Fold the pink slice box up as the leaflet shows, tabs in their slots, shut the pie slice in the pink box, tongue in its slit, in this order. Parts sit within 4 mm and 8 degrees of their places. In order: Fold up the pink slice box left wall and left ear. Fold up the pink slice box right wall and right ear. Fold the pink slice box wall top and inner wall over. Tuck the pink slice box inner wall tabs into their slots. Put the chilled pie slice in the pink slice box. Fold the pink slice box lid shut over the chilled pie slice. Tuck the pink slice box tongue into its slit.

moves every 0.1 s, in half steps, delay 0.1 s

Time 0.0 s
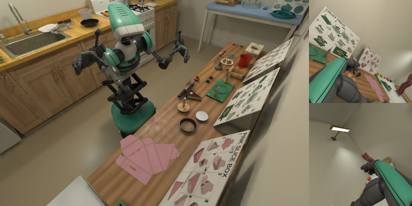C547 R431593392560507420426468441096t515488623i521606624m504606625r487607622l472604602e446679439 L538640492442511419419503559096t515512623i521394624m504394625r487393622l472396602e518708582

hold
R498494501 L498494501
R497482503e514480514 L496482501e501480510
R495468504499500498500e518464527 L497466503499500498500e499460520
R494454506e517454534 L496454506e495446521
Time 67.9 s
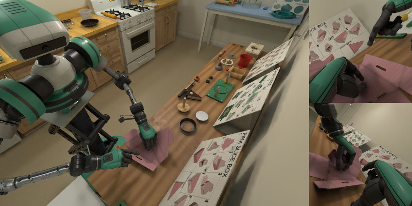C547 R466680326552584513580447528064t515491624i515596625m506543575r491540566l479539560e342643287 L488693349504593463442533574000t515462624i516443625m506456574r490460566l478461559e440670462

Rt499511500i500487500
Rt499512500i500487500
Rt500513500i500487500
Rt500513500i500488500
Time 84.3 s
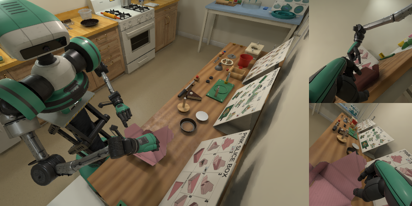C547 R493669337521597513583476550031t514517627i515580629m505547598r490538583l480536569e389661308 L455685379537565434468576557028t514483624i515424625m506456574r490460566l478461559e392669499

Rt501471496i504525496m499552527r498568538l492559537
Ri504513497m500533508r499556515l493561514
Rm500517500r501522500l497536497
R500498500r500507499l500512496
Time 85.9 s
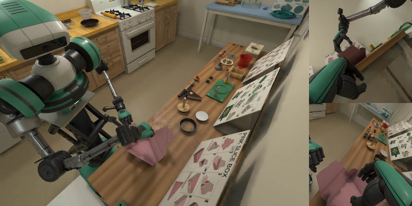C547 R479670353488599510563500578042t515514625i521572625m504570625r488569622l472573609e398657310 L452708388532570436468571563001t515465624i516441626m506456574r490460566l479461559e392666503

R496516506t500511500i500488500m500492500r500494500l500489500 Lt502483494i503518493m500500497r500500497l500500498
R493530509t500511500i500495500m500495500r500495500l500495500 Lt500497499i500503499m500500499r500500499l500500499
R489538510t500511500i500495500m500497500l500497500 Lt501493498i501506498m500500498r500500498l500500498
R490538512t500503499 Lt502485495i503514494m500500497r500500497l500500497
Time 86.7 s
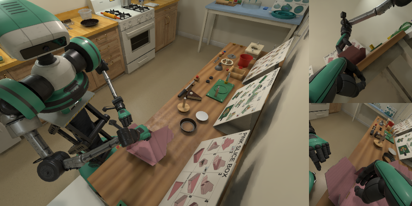C547 R476684357488599510563500578008t515535623i521557625m504558625r488560622l472562609e392662312 L452708388532570436468571563000t515461624i517445625m506457573r490460564l479461558e392666503

R491526510t500497501i500502501m500501501 Lr500500502l500500501
R493526509t500502500i500499500m500501500
R493526509t499493503i500505502m500503501
R493526509
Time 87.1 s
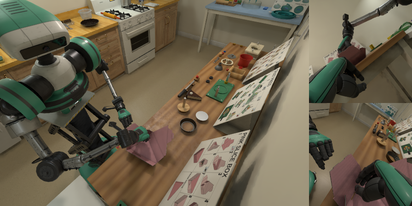C547 R474689359488599510563500578004t516538623i521556625m504558625r488560622l472562609e390665313 L452708388532570436468571563000t515463624i516443626m506456574r490460566l478461559e392666503

R494522506
R497518503m500501500
R500516500t500499500
R499516498i500502500
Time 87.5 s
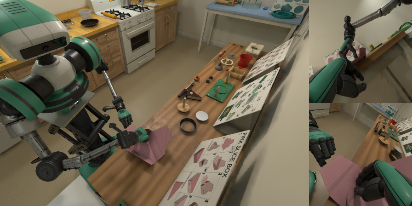C547 R473693360488599510563499578009t515535625i521558625m504558624r488559622l472562609e388666313 L452708388532570436468571563000t515463624i516443626m506456574r490460566l478461559e392666503

R499516498r500501500
Rm500502502
Rm500503502
hold
hold
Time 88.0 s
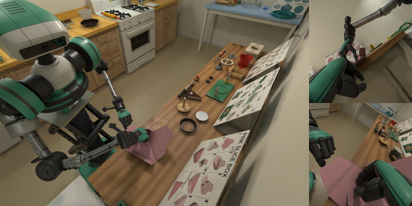C547 R473693360489599510563499578010t515534624i521560625m504558624r487559621l472562609e388666313 L452708388532570436468571563000t515463624i516443626m506456574r490460566l478461559e392666503

Rm499504503r499501501
hold
Rm499505503r499502501
Ri500499500 L504500499
Rm500506504
hold
Rm500507504
hold
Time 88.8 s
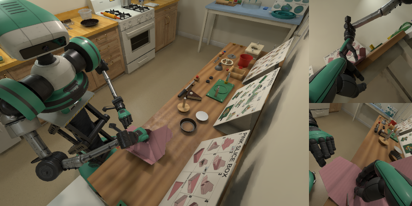C547 R474693360489599510563499578010t515534624i521559625m504557624r487559621l472562609e388666313 L452708388532570436468571563000t515463624i516443626m506456574r490460566l478461559e392666503

Rm499508504
R499518496r500503501 L510500492
R499522496m499509505 L526500478500502500500
R499524496 L530486472500504500500
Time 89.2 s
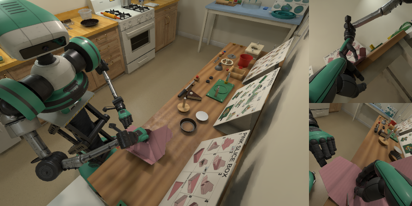C547 R473693360490599510563499578009t515534624i521559625m504558624r487560622l472562609e388666313 L454708386532570436469571563000t515463624i516443626m506456574r490460566l478461559e395667502

Rm499509505 L520458484
Rm499510505r500502501 L507440495
L505444496503500503500
Ri500501500m499511505 L509454490505500502500
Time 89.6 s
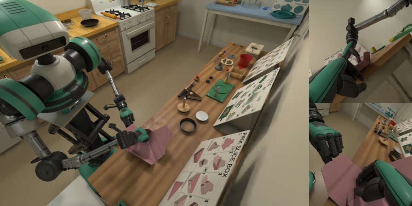C547 R473693360490599510563498578009t515534624i521559625m504558624r487561622l472562609e388666313 L456698383530571436469571564000t515463624i516443626m506456574r490460566l478461559e401666504

L514460486508500504500
Rt501499500 L517464481508500504500
Rm499512505r501501500 L520468478508500504500i500499500
L523474475508500506500
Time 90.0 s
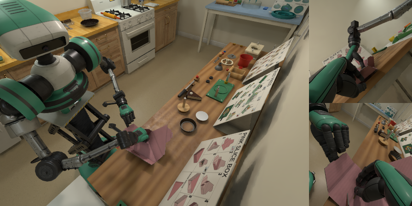C547 R473693360490599510563498578010t515534624i521559625m504558624r488561622l472562609e388666313 L459690380529575440467566567000t515463624i516444625m506456574r490460566l478461559e408665503

L525480474510500505500
Rm499513506r500501500 L525486474510500503500
L525490474508500504500i499498500
Rm499514506r499500500 L525494474508500506500
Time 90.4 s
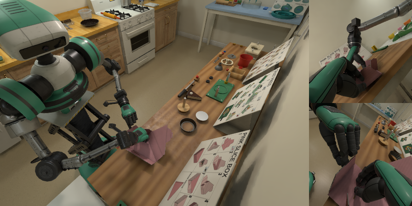C547 R473693360490599511563498578010t515534624i521559625m504558624r488561622l472562609e388666313 L464687375527579445465561571000t515463624i516445625m506456574r490460566l478461559e418666499

Rr499499500 L525498474508500506500i499497500
Ri500501501m499515506 L520500478508500504500i499496501
Rr500499500
Rr500499500
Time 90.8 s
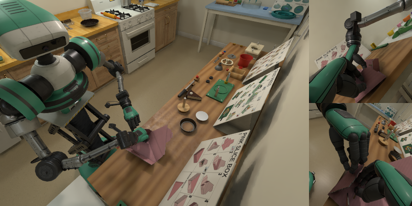C547 R473693360490599511563498578010t515534624i521559626m504558624r487561622l472562609e388666313 L467686371525583449464556574000t515463624i516443625m506456574r490460566l478461559e424667494

R499524498m499516506
hold
hold
Rm499517507 L505502496
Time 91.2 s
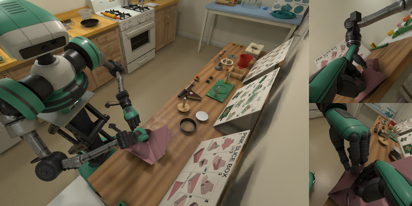C547 R473693360490599510563498578010t516534624i521559626m504558624r487560622l472562609e388666313 L467686371525583449464556574000t515463624i516443625m506456574r490460566l478461559e424667495

L505504496
Rt499500500i501502500m499518507 L506504498
hold
Rm499519507
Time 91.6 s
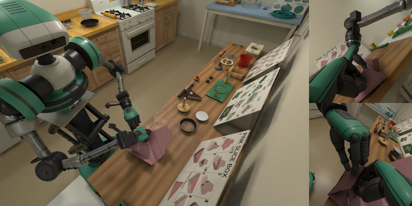C547 R473693360490599510563498578010t516534624i522560625m504558624r487560622l472562609e388666313 L467687371524583449464556574000t515463624i516442626m506456574r490460566l478461559e424667494

hold
Ri500501500 L503502501i500499501
Rt499500501m499520508 L490500514e494488519
Ri499501501 L475498532
Ri499499500 L466502546i500501500
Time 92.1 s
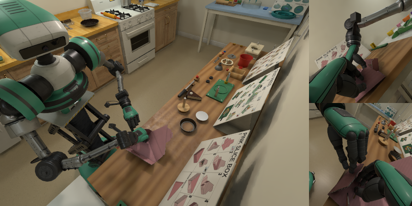C547 R473693360490599510563498578010t516535625i521561626m504558625r487560622l472562609e388666313 L464686375525583449464556574000t515463624i516441626m506456574r490460566l478461559e422665498

Rm499521507 L462506548498500501500
L468502530487498494500i500502499
R499522498 L479498512476496487500
R501506496 L484496502469494485500
